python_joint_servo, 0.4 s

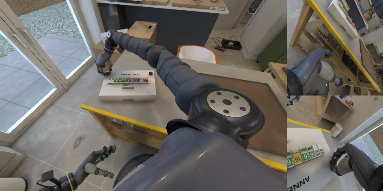R joints 77 29 -71 39 109 -82 -80, 664 -243 81, -1 0 -100, 9 100 0, 19, tips 15 28 124, 23 62 125, 6 61 125, -10 41 63, -21 39 57. L joints -20 20 -13 127 76 -76 35, 236 10 23, -60 -78 -18, -76 49 42, 96, tips 15 12 123, 21 -106 124, 4 -106 125, -13 -107 122, -28 -104 102. Torso joints 581. Base. Head -43 53. Camera 105 -51 545, 44 -41 -80, -68 -73 0
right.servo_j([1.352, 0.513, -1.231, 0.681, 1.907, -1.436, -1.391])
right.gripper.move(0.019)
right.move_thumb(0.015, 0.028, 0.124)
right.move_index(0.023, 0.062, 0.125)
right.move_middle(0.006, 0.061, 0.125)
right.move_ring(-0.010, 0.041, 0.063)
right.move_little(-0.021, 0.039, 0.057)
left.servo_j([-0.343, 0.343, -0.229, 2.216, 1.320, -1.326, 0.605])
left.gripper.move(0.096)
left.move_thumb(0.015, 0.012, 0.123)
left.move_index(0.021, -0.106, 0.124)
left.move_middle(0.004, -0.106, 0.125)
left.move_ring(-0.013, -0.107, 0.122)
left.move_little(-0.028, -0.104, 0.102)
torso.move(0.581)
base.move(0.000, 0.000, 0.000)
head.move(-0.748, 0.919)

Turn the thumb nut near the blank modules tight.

right.servo_j([1.360, 0.561, -1.294, 0.767, 1.942, -1.354, -1.292])
right.gripper.move(0.003)
right.move_thumb(0.016, 0.040, 0.121)
right.move_index(0.023, 0.058, 0.124)
right.move_middle(0.006, 0.055, 0.123)
right.move_ring(-0.010, 0.041, 0.060)
right.move_little(-0.020, 0.039, 0.053)
head.move(-0.747, 0.919)
